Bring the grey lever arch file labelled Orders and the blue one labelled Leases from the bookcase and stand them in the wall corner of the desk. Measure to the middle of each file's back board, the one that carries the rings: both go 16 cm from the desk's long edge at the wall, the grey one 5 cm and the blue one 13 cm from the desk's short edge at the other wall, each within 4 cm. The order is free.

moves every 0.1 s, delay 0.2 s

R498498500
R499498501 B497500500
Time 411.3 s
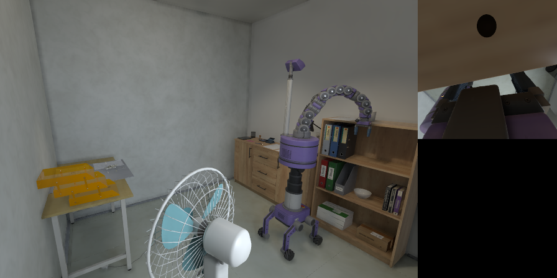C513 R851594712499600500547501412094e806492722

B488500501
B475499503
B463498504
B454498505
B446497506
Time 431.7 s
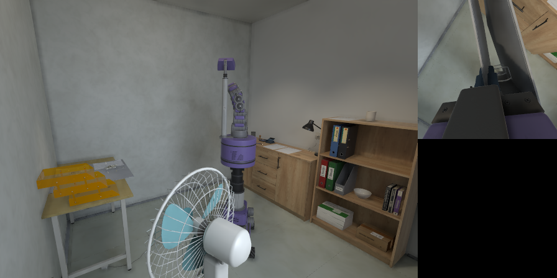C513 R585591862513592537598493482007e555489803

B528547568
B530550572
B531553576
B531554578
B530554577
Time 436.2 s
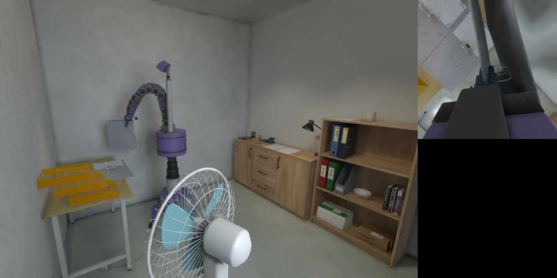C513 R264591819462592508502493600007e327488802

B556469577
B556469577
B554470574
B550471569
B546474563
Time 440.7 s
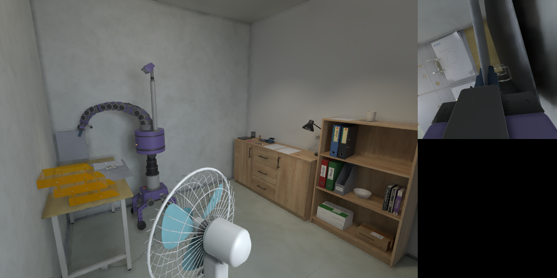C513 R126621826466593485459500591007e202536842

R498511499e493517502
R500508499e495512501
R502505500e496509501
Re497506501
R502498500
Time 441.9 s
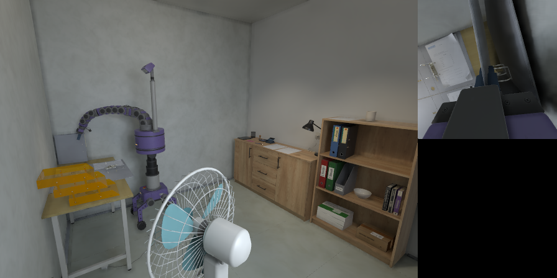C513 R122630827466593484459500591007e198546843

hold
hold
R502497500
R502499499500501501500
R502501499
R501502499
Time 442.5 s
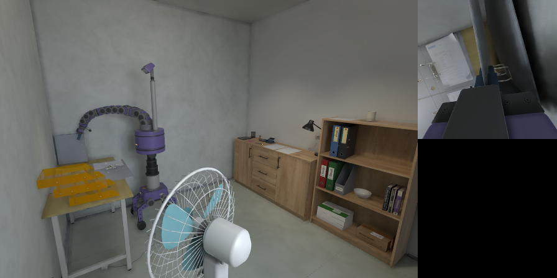C513 R122630826465593485459500591007e199546843

R501502499
R502502499
R502501499
R502501500
R502503500
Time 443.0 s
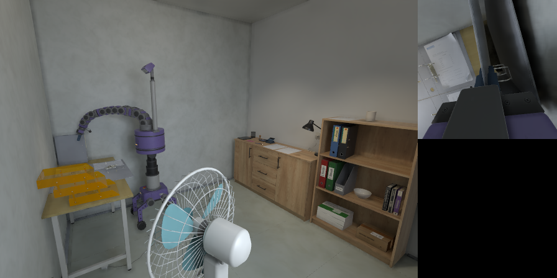C513 R122633826466593485460500592007e198548843

R501497500
hold
R501497500
hold
hold
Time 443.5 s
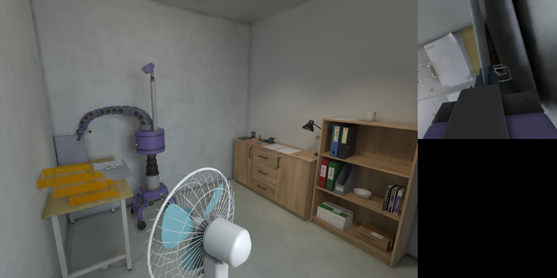C513 R122633826465592485460500592007e198548843

hold
R502497500500500501500
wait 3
R502497500500500501516
R501498500500500500500
hold
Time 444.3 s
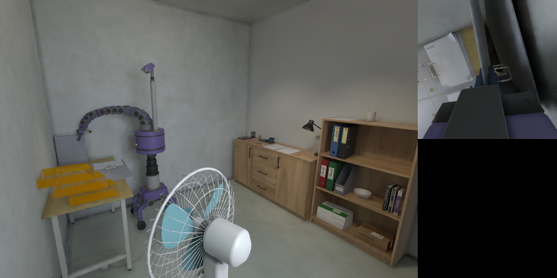C513 R122633826465592485460500592007e198548843

hold
R502498499
R503496500
R504493500
R506485501
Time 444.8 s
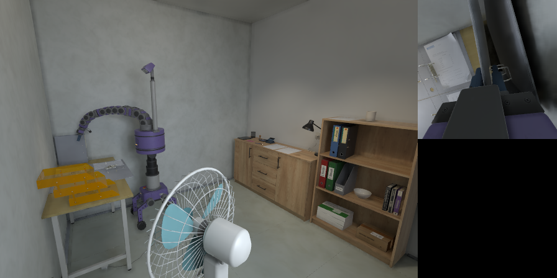C513 R122633826465593485460500592023e198548843

R509478503
R512472504
R513467505
R514468502
R516472499500500501500
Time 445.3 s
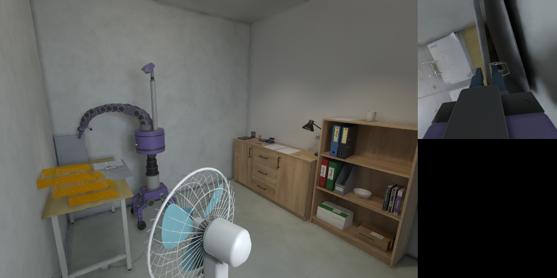C513 R125625827465592485460500592023e201539843

R518478493499499502500
R520481487498499503540
R526487480498499503540
R530488474498498505540
R534488469497498506540
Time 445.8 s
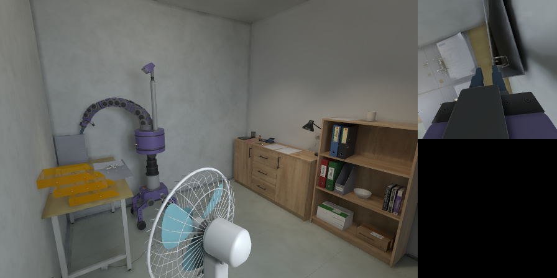C513 R134611825462591483459500591026e210523839

R536486467496498507537
R538486467496498507500
R539487466496498506500
R538487466497498506500
R538488466497498507500
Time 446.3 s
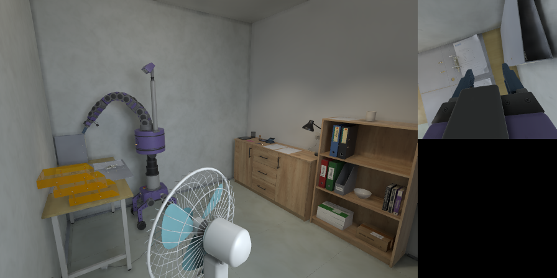C513 R152605809452584475456501590071e225509830

R538486465496498508500
R539487465496498507500
R539488465496498506500
R538489465496497506500e517508509
R536487467496497507500e514511508
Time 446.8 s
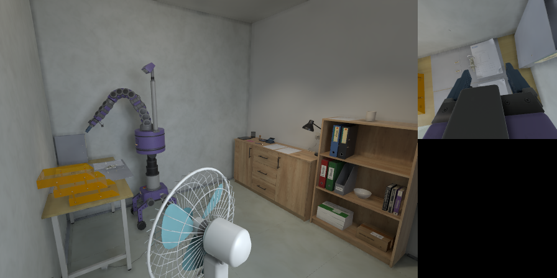C513 R172598789442575468452501588081e239504834

R537488468497498507500e513512503
R531489472497499506500
R525491477497499505500
R517493485498499503500
R513496490499498502500
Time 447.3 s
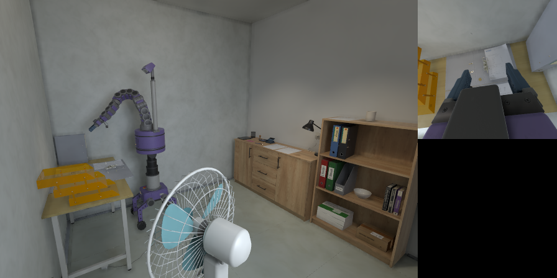C513 R192593771435565461449500586081e247509837

R506497495
hold
hold
R501499501
hold
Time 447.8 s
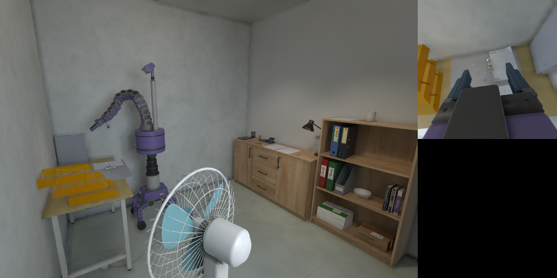C513 R197591766433562459447500585081e249511835

hold
R501499502
R500500503
hold
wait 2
B499500499
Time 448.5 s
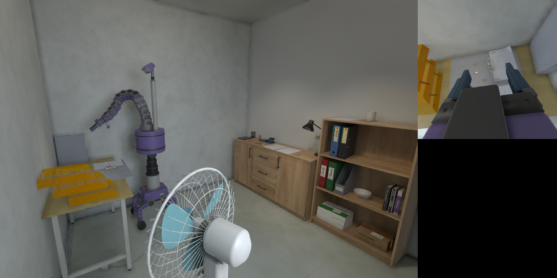C513 R197591767433562459447500585081e249511836

B495503493
B488509483
B480516472
B473521462
B466527451
B460532442
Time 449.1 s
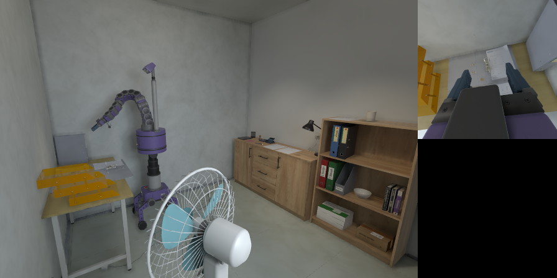C513 R198591773431562462451500587081e254511839

B455535436
B452538431
B449541427
B447542423
B448542423
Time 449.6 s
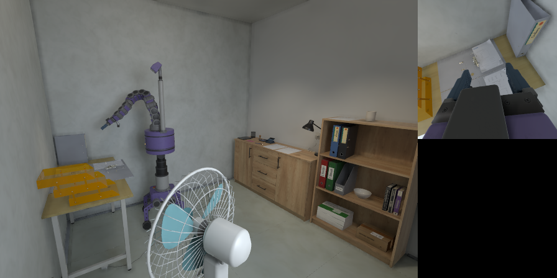C513 R214591797425562478472500596081e282511849

B449542425
B450541427
B453538432
B457534437
B462529446
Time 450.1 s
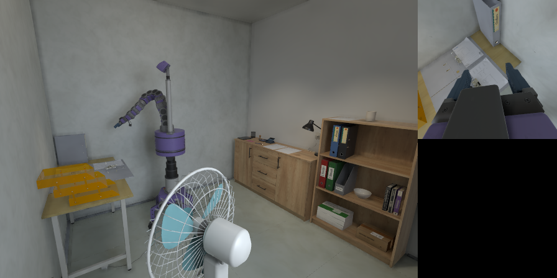C513 R240591823421562500500500600081e321511854

B469524455
B475519465
B482513475
B490507486
B496502493
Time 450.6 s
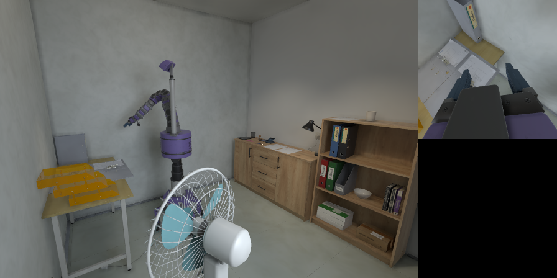C513 R262591836423562516520500598081e347512851

B493499491
B483497481
B472496469
B463495458
B454494447
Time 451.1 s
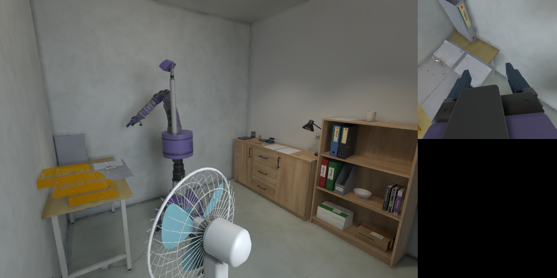C513 R269592842424562520525500597081e356511852

B448494440
B442494433
B437493427
B434493425
B432493422
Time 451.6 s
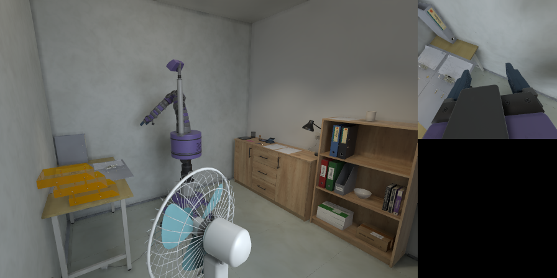C513 R306591866430562535544500590081e392511858

B432493422
B434493424
B437493429
B441494433
B448494440
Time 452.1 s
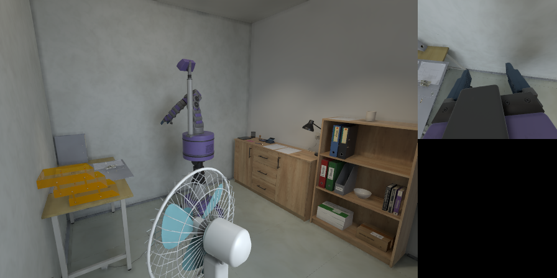C513 R365591887442562553568500573081e444511855

B455494448
B464495458
B472496467
B482497479
B492499491
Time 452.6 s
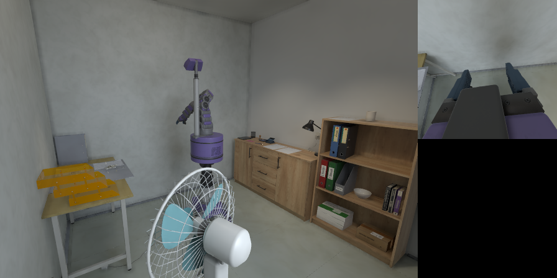C513 R410591890455562565582500557081e481512842

B496497494
B494491487
B488482476
B482474464
B476467454
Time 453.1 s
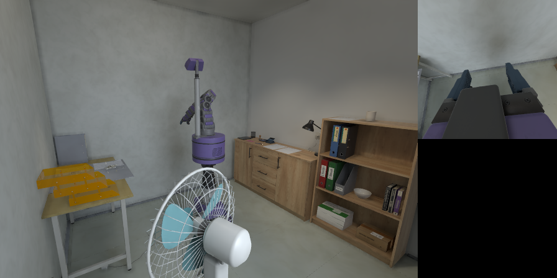C513 R421592891459562567585499552081e491511839

B470461445
B466456437
B463453431
B460451426
B458450424
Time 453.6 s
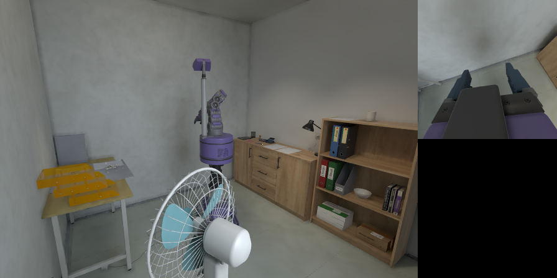C513 R471591900472562574593500535081e530511835

B457448422
B457448423
B458449425
B461452429
B465456435
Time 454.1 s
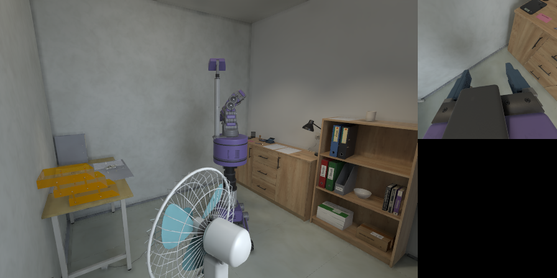C513 R546591895494562578600500507081e584511817

B469461442
B474466451
B480473462
B485480472
B491488482
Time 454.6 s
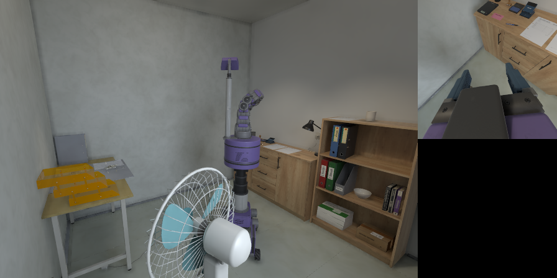C513 R606591875512562578599500484081e623511791

B497495492
B501494493
B503486484
B504475472
B505465461
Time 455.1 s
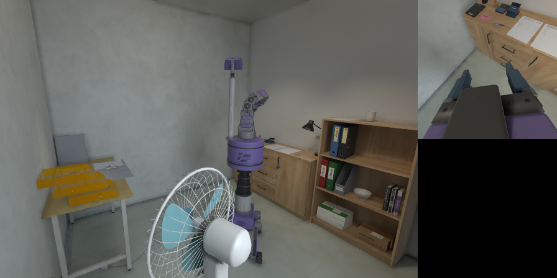C513 R620591868518562576597500477081e632511783

B506455451
B507449442
B507444435
B507439429
B507437426
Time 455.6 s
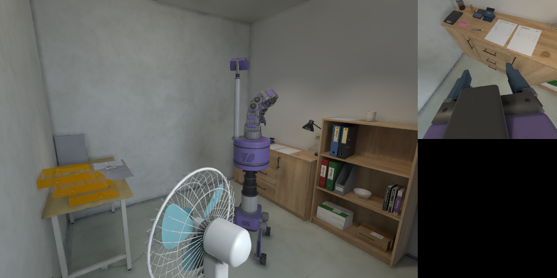C513 R663591858530562573592500462081e663512770

B507435423
B507434422
B507434424
B507436426
B506440431
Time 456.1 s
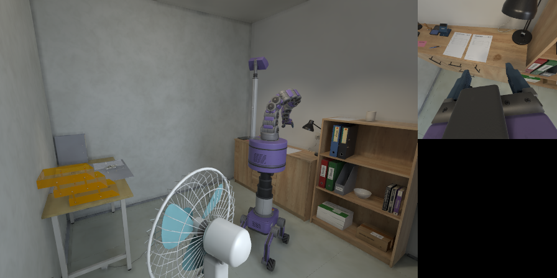C513 R734591823549562561578500438081e708511740

B506446437
B506453445
B505460453
B504469463
B503478475
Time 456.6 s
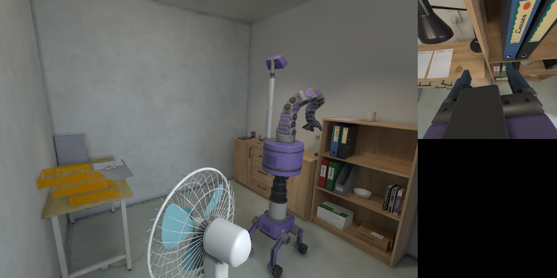C513 R786591776563562547560500420081e739511704

B502488487
hold
hold
hold
hold
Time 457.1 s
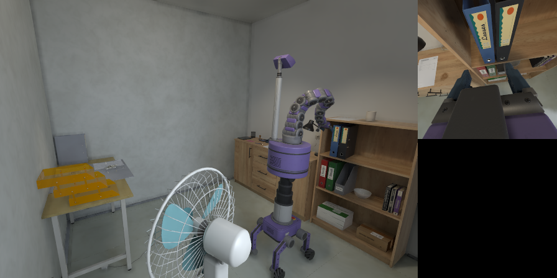C513 R800591758567562542553500415081e747511691

hold
hold
hold
hold
hold
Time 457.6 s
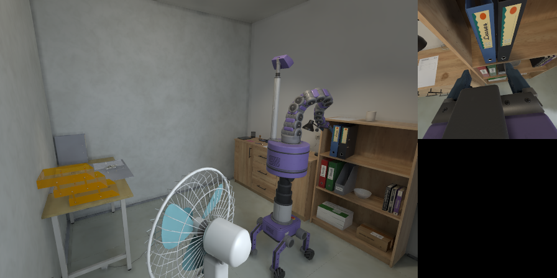C513 R799591759567562542553500415081e748511690

hold
R502499501
R506499503
R512499507501500499500
R517500512502500498500
R523501517502500497500
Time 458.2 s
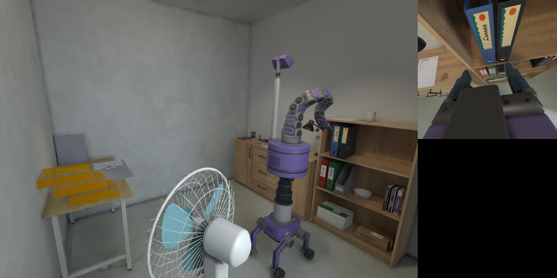C513 R801591760567562542553500415081e748511691

R529500520502500496500
R532500521502500496500
R531500520502501496500
R526499517502501496500
R520498513502500497500
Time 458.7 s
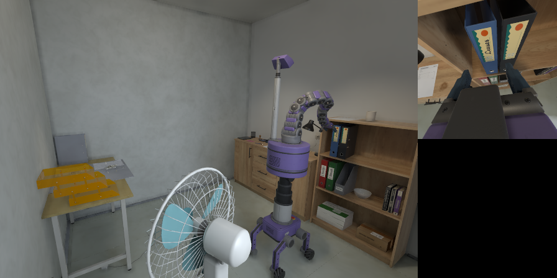C513 R815593769569557543553500415081e755516700

R512499509
R507498505501500499500
Re501506500
R500498500
hold
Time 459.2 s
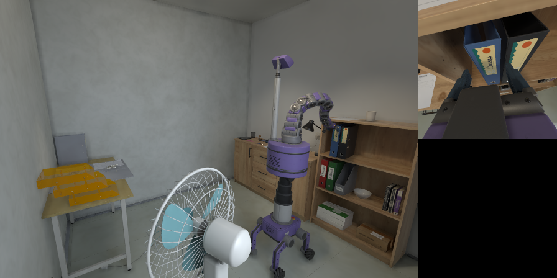C513 R826593776572554544552500415081e759520707

R499499499
hold
R501498501
R504498503500500499500
R507499504
